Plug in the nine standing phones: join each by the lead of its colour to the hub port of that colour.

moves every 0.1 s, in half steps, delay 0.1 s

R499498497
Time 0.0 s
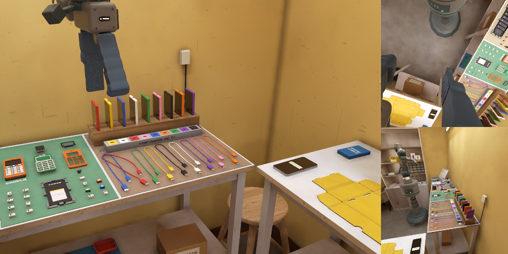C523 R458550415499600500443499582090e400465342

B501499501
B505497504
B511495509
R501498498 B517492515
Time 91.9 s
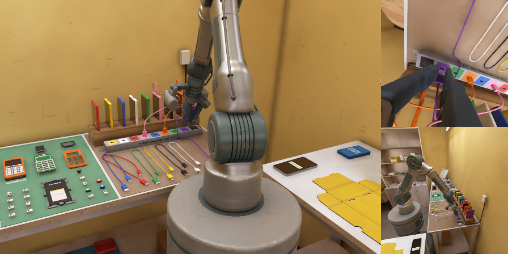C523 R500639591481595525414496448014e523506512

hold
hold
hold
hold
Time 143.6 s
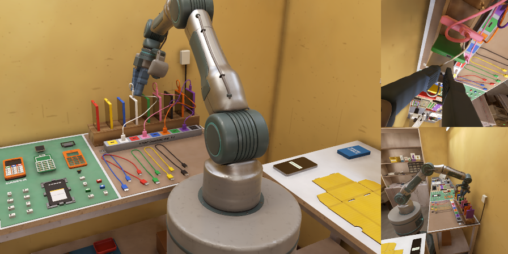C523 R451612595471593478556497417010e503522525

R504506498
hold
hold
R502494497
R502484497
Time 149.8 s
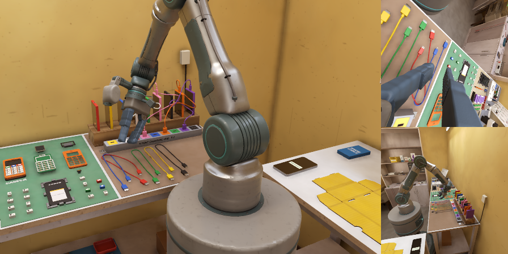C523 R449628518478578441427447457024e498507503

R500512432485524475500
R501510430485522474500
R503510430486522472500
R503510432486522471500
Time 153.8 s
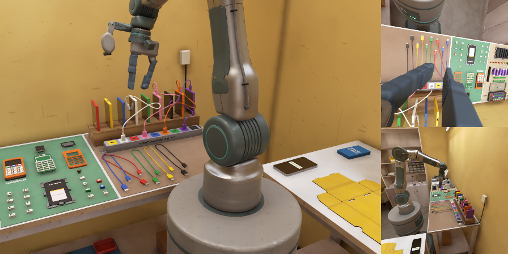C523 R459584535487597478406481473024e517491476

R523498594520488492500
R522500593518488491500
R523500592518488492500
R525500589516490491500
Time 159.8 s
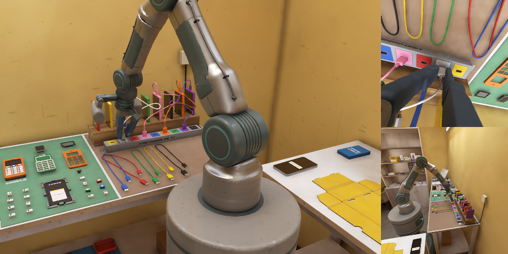C523 R440641565482595526411495456014e493507500

R501472498
R501472498
R502480496
hold
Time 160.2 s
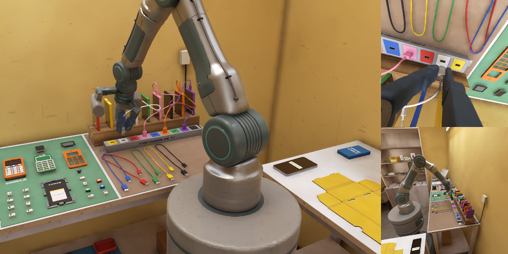C523 R440635565482595526411495456014e495505498

hold
R503498499
hold
hold
R503490499
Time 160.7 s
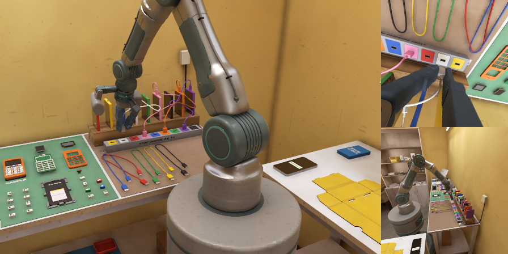C523 R440635565482595525411495456014e495505498

R502480501
R500464504
R499452506
R500434509
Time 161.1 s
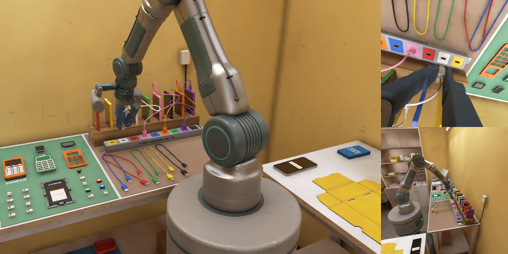C523 R440631566482595525411495456014e497503496

R501420512501500498500
R500408513
R499402515
R499398515
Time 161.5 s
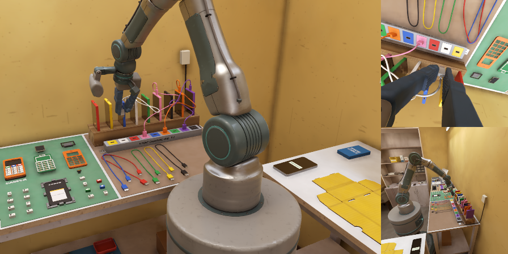C523 R439615568482595526411496455014e502499490

R503402513
R506406510
R507410508
R508416506
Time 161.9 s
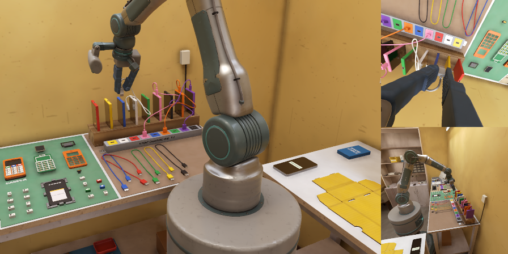C523 R439595571482595526411495455014e506496486

R509420504
R512424503
R513424502
R513424500
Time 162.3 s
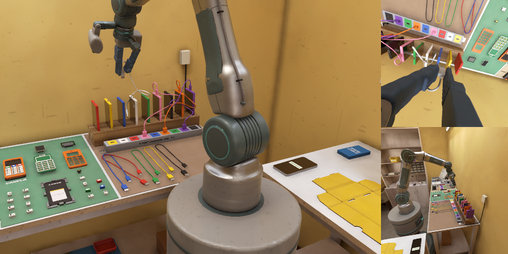C523 R441580572482595526411495455014e510494482

R513426500
R515424501500502500500
R514426503
R513426500
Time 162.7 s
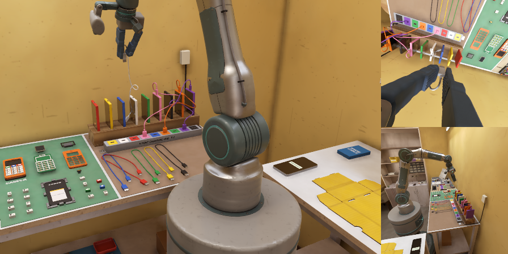C523 R443565573482595526411495456014e512493480

R513428500
R514426498498500499500
R515428496
R515428496498500499500
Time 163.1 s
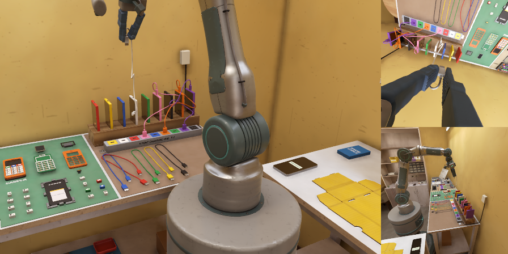C523 R446550573483595525411495456014e513493480

R515430496498500499500
R515430496
R516432494498500499500
R516430494
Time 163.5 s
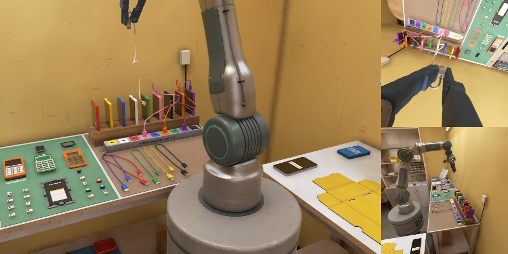C523 R448537572483596524411495455014e513493481

R514430494
R513430495
R514432494
R516430494
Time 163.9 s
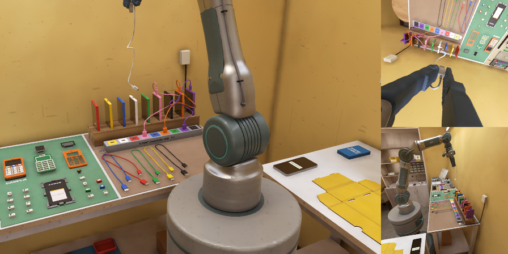C523 R450523572483596523411495455014e511494484

R516432494
R521438493
R526446488502500501500
R534456481
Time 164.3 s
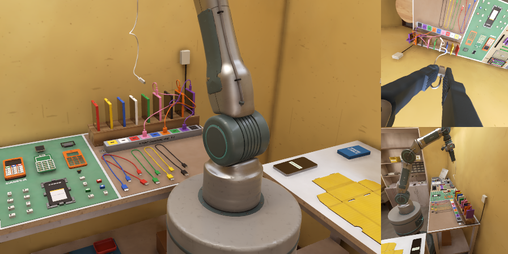C523 R454510571483596523411495455014e510496487

R541464475500498500500
R550478471498496499500
R559490466496496498500
R567500460496498498500
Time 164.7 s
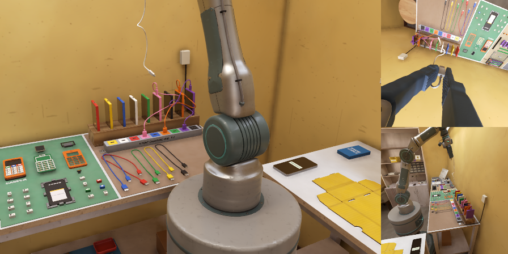C523 R462504566482596523412495454014e515493482

R569502456496498498500
R569506457
R569506457498498499500
R569506457
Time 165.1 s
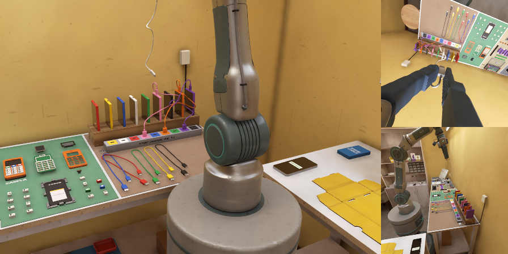C523 R475506558483596521412494452014e524489469

R568506456500500500500
R568506457503502499500
R564506459503502499500
R542502472
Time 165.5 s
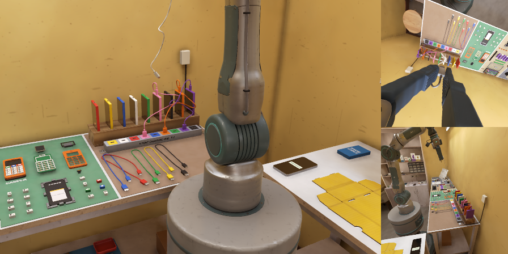C523 R489507550482596522412494452014e531488455

R517500489
hold
hold
hold
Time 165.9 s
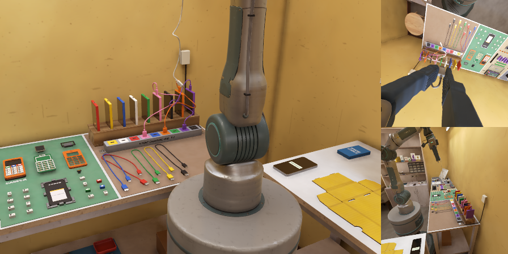C523 R492508548483596522412495453014e532488454

hold
hold
hold
hold
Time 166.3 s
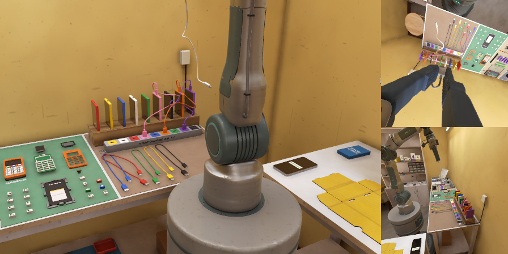C523 R492508548483596522412495453014e532488454

hold
hold
hold
R523500482502502501500
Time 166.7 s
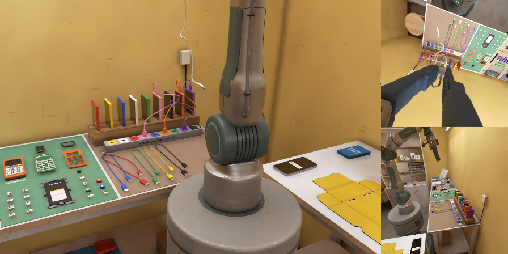C523 R492508548483596522412495453014e532488454

R542502472504504502500
R549502466505504503500
R540502473
R526502484502502501500
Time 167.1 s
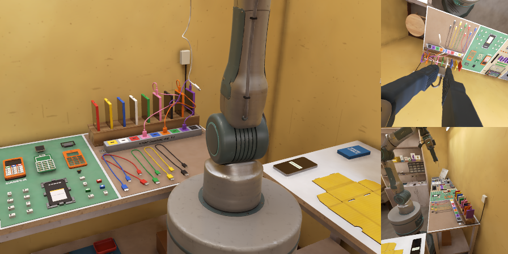C523 R500508543481595525411495454014e534488445

R516500490
R508500493501502498500
R504498495
hold
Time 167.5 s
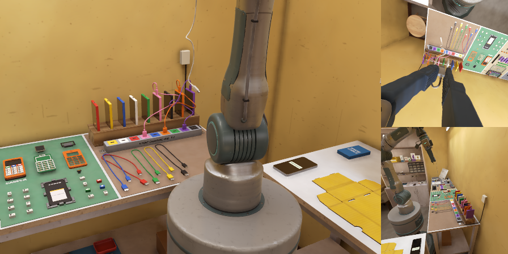C523 R502509542482595526411495455014e534489443

hold
hold
hold
hold
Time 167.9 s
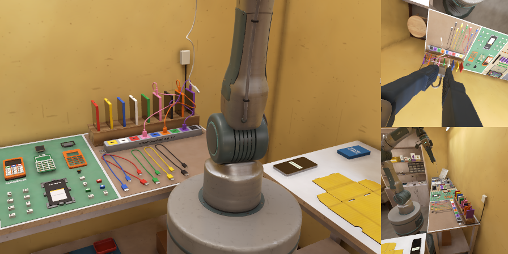C523 R503509542482595526411495455014e534488443

R499498497
hold
hold
hold
R503504495
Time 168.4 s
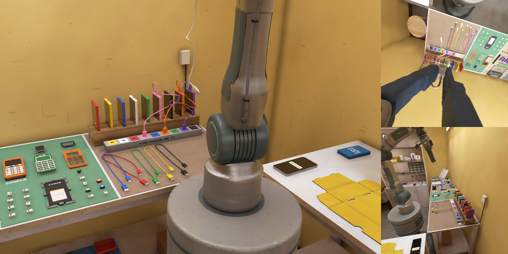C523 R502509542482595526411495455014e534488443

R502514492
R504528487
R504540482
R507554477497500501500
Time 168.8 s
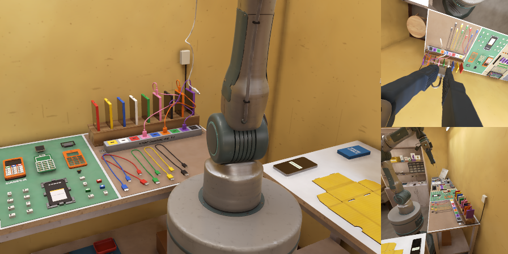C523 R503514540482595526411495455014e535489439

R507566472
R509574471
R508576469
R508578469
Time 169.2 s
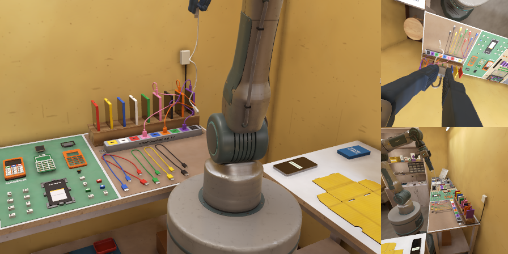C523 R504529535482595525411494456014e537491430

R508578469
R510576469
R509574471503500499500
R507570477
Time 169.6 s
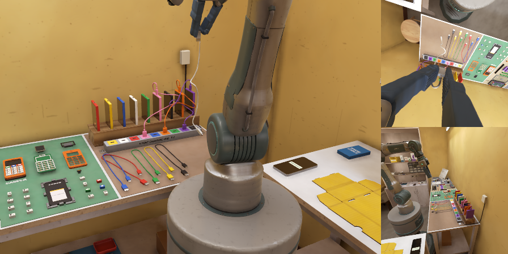C523 R506545529482595525411495456014e539494421

R505564480
R503558484
R503552490
R501546494
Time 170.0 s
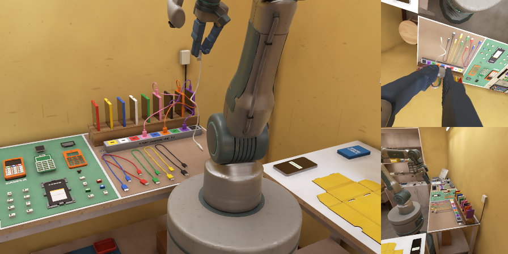C523 R507558526482595526411495456014e540495418

R502544496
R501542498
R501542498
R498542499
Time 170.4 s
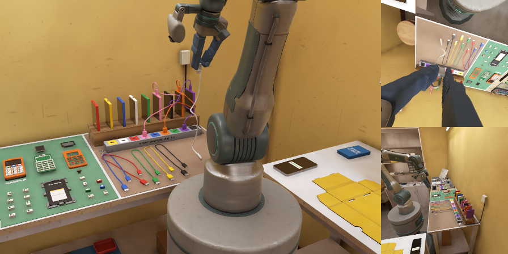C523 R507567526482595526410495456014e540495418

R496542503500498500500
R490540511
R484542519
R475542528
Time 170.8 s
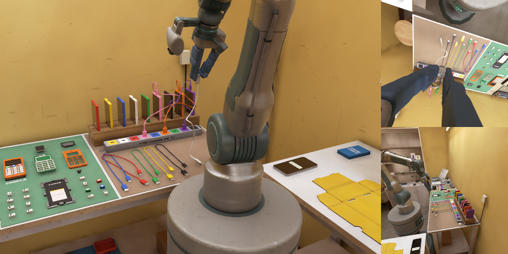C523 R505576528482595525411495455014e540493423

R470542534497498501500
R466540541
R464540545
R463540544502500501500
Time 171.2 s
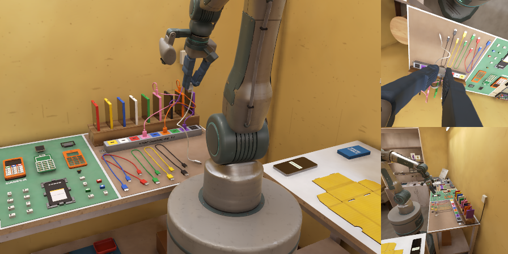C523 R499585536482596523411494455014e537489437

R461540543
R459540542
R457540541
R451540540
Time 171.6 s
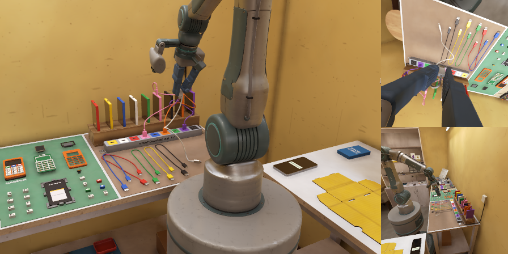C523 R490594545482596524411495455014e532488452

R446538538
R440538535500498500500
R437538533
R435540532
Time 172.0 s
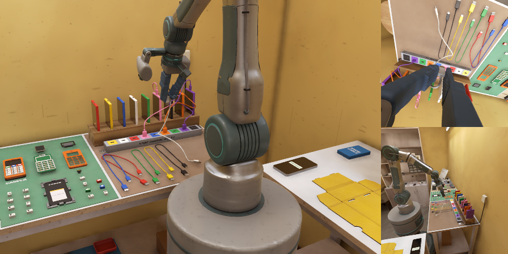C523 R478602553483596523411495454014e525489467

R434538534502500501500
R435536535
R436538533
R435538530504502502500
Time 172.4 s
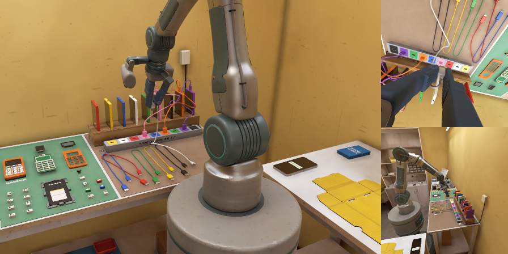C523 R465611560483596523411495454014e516492480

R435540527
R436540521
R437544515501500503500
R439546506
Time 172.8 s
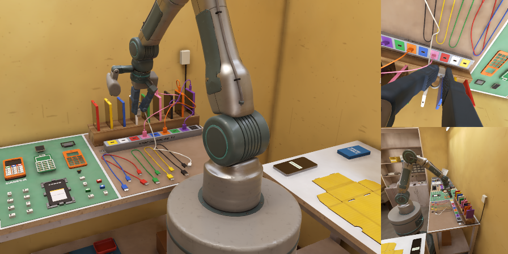C523 R451620565483595525411496455014e506498490

R446548500501500503500
R457548497
R469546496501500503500
R484530497
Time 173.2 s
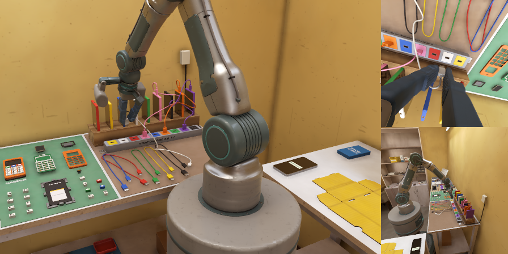C523 R442630565482595525411495455014e497503496

hold
hold
hold
hold
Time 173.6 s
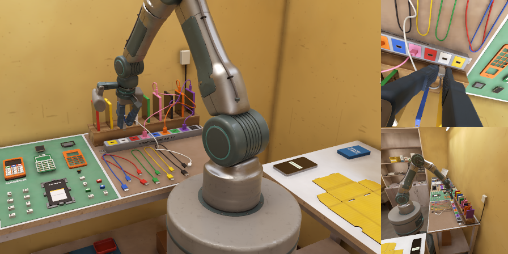C523 R441632565482595525411495455014e497504496

hold
hold
R503496499
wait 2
R500510500
R498524499499500502500
R497526496
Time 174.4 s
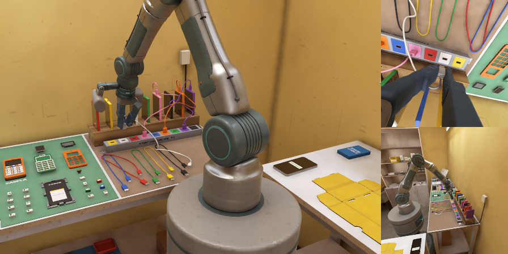C523 R441634566482595525411494455014e496505498

R499516497
R502504496
hold
hold
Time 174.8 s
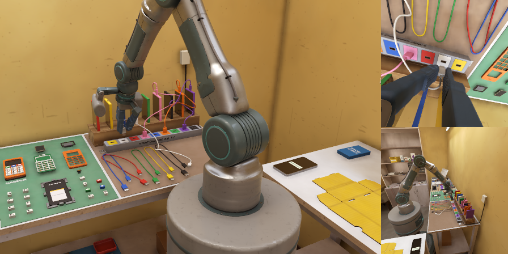C523 R441637565481595525411494455014e495506499

hold
R499508497
R497518496500502500500
R497520496
R499516497
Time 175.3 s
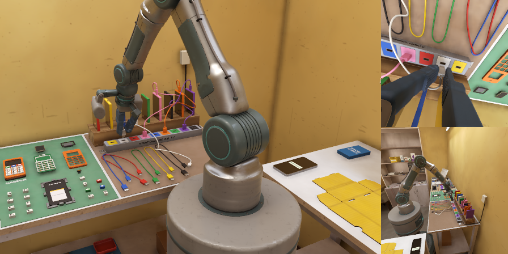C523 R440640565482595525410494456014e493507500

R503510499
R503508499
R503508499
R502508496
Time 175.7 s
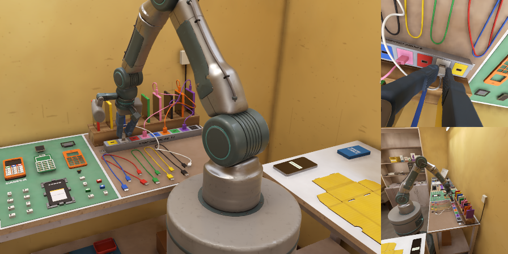C523 R440642565481595525410494456014e492508501

hold
hold
R501508498
R501514498
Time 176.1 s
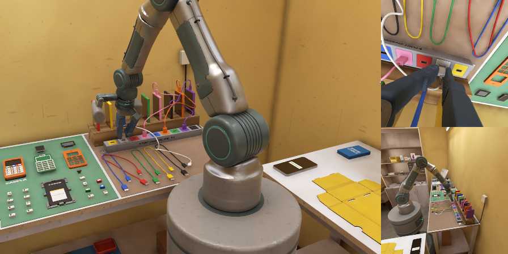C523 R440642565481595525410494456014e492509502

R501520498
R501528498
R501524498
hold
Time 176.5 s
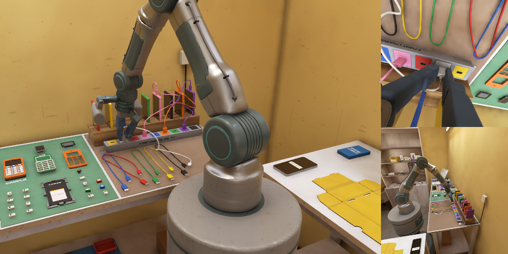C523 R440644565481595526410494456014e491510503

R502510496
R502500496
hold
hold
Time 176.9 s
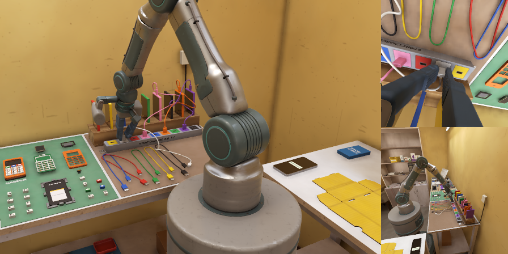C523 R440644565482595525410494456014e491510502

R502498496499500502510
R502498496499500502507
hold
R503498499
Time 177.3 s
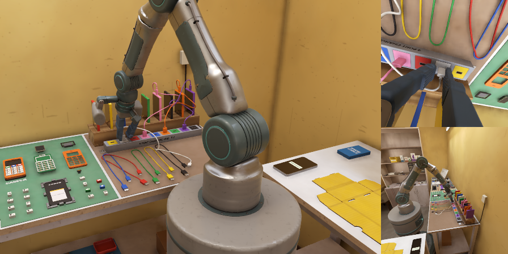C523 R440644565481595525411494456021e491509502

R504496497500502500500
R508488488
R512480475
R516472466
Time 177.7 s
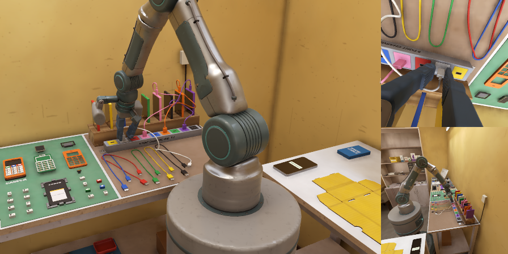C523 R441643563481595525410494457021e492508500

R517472464
R513480477
hold
hold
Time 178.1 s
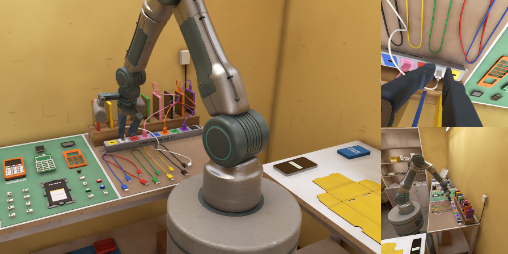C523 R443639558481595525410494456021e495504496

R501498498
hold
R506496496499498497503
R513496495497498496500
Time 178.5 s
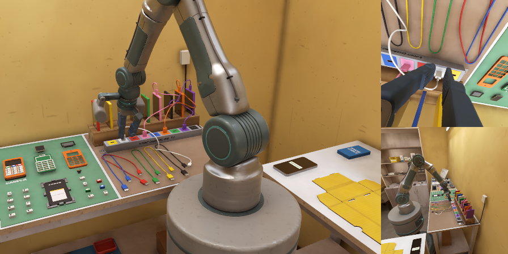C523 R443639558482595525410494456021e495504496

R524496491494496490500
R538494485491494487500
R549492482487492480500
R558492480484492478500
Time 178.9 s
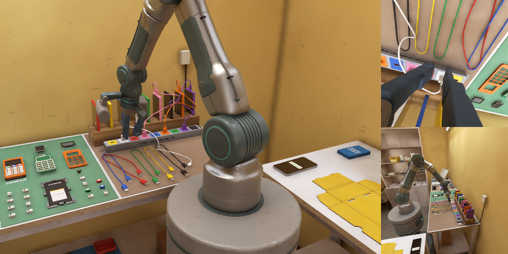C523 R450639556489598518412499453024e497503496

R559492480483492477500
R560492479483492477500
R562490478481492477500
R561490477480492476500
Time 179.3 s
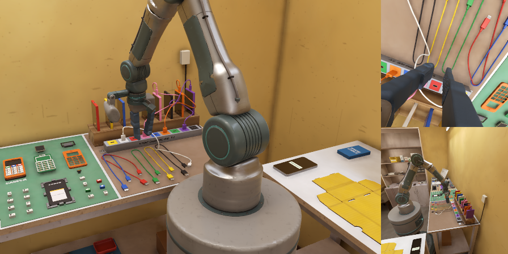C523 R461637552504600506415507447024e499503497

R560490477479492477500
R560492477479492477500
R561490478477492477500
R559490478474492477500
